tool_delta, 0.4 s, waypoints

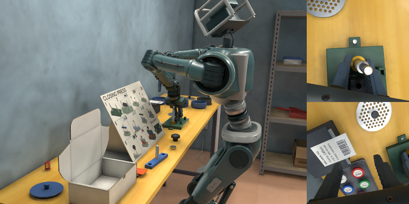R 78 391 2019, -7 99 -13, 87 0 -48, 54. L 162 499 1872, 26 89 38, 82 0 -57, 23. Base. Camera 544, 1 22 97, 100 -3 0

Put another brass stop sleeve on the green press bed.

R500500500 L494500511500500500477 B500500500
